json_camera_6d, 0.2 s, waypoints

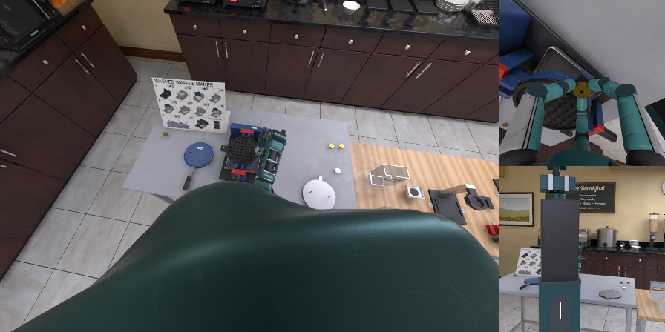R 72 -77 889, -13 40 91, 2 92 -40, 25, tips 0 -20 152, 18 10 151, -18 11 152. Base. Camera 902, 0 -43 -90
{"arm": {"position": [0.072, -0.077, 0.889], "rotation": [0.991, 0.032, 0.131, 0.023, 0.918, -0.396], "gripper": 0.025, "thumb": [0.000, -0.020, 0.152], "index": [0.018, 0.010, 0.151], "middle": [-0.018, 0.011, 0.152]}, "base": [0.000, 0.000, 0.000]}

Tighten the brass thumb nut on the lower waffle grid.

{"arm": {"position": [0.071, -0.077, 0.889], "rotation": [0.980, -0.078, 0.183, 0.145, 0.912, -0.384], "gripper": 0.027, "thumb": [0.000, -0.022, 0.152], "index": [0.018, 0.011, 0.151], "middle": [-0.020, 0.012, 0.151]}, "base": [0.000, 0.000, 0.000]}
